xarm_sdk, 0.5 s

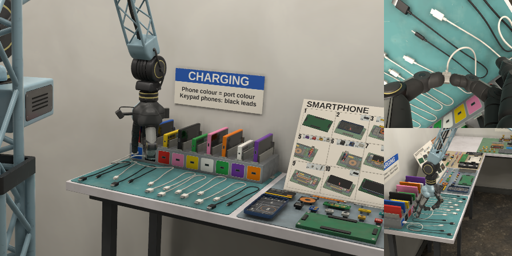R 681 -235 68, 4 -2 -100, 94 34 3, 8, tips 0 -18 159, 30 95 176, 0 13 160, -30 95 176. Camera -938 -542 495, 97 10 -20, 12 -99 5
arm.set_servo_cartesian([680.6, -234.9, 68.0, 178.3, 1.7, 110.1])
arm.set_gripper_position(44)
arm.move_thumb(0.0, -18.3, 159.0)
arm.move_index(30.3, 95.2, 176.0)
arm.move_middle(0.0, 12.9, 160.1)
arm.move_ring(-30.3, 94.6, 176.0)

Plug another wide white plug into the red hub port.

arm.set_servo_cartesian([725.2, -240.9, 51.8, 174.9, 11.5, 148.9])
arm.set_gripper_position(0)
arm.move_thumb(0.0, 2.9, 143.6)
arm.move_middle(0.0, -17.8, 137.1)
arm.move_ring(-30.3, 95.2, 176.1)
